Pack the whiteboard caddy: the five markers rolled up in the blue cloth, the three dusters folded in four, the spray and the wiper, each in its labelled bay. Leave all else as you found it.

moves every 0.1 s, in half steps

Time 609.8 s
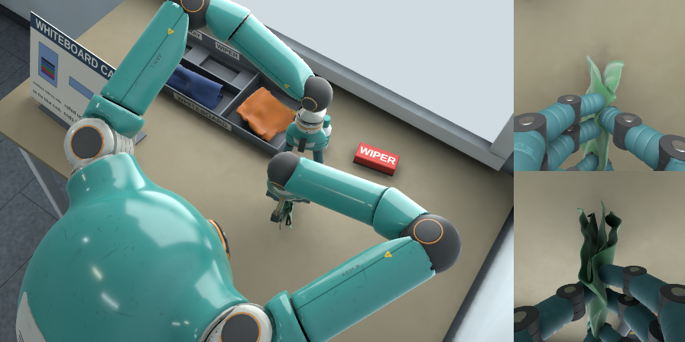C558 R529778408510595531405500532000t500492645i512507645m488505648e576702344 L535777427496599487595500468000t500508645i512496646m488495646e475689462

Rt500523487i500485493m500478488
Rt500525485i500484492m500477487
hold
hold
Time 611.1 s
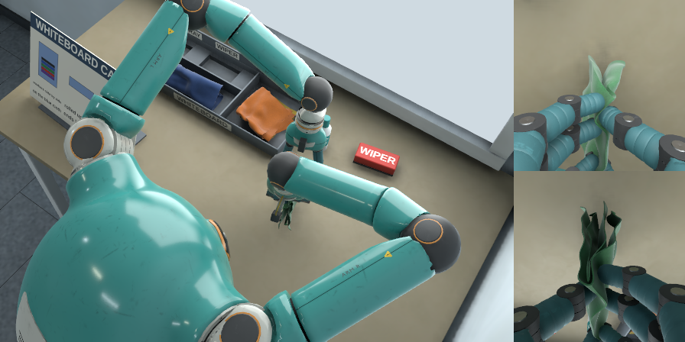C558 R529778408510595531405500532000t500492645i512507645m488505648e576702344 L535777427496599486595500468000t500508645i512496646m488495646e475688462

R495494511501486496500 L486492515500486498500
R491490520503478497500 L475488525503478497500
R491488529503470497500 L467484533503472495500
R492488533501468494500 L466482537501468494500
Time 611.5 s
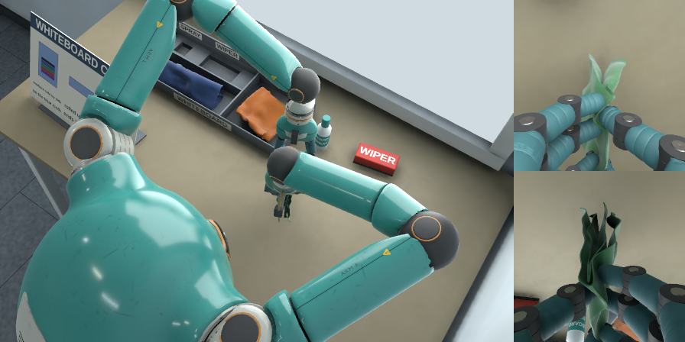C558 R527776412507594534401502516000t500492645i512507645m488505648e575701345 L530774431501599488599497483000t500508645i512496646m488496646e467685465

R491488537501468494500 L468484539501468496500
R489488543503468495500 L469484544501468496500
R491488545503468495500 L471486544501468496500
R492488548501468494500 L470486546501468496500e446488509
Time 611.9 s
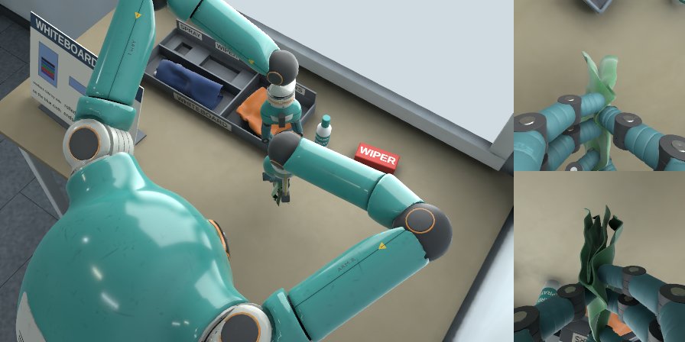C558 R525773421503593537401506492000t500492645i512507645m488505647e573701349 L523771441508599489599493508000t500508645i512496646m488496646e454683469

R494490550501468494500 L470488546503468497500e446492509
R493490552503466497500 L472490547503468495500e442508517
R493492554503468497500 L473492549503468495500e442516519
R492494556504468493500 L473492551501468494500e443512513
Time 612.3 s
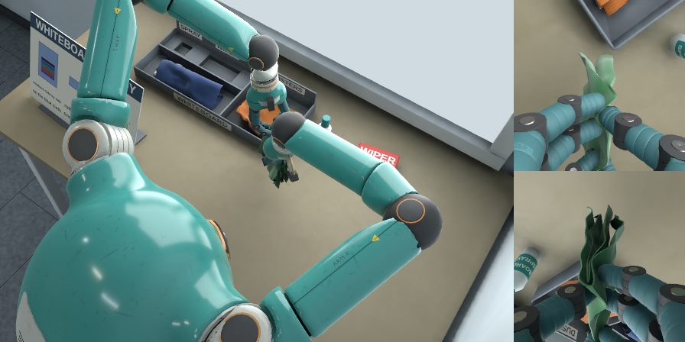C558 R523771433497592538406510468000t500492645i512507645m488505647e570703354 L517768451514599493594489532000t500508645i512496646m488496646e442684472

R494494558504468491500 L471494552502470492500e441516512
R492492566505470489500 L470496556507472489500e433526514
R488494573508472485500 L468498562508472485500
R488496582508474483500e457506547 L469498567508472485500
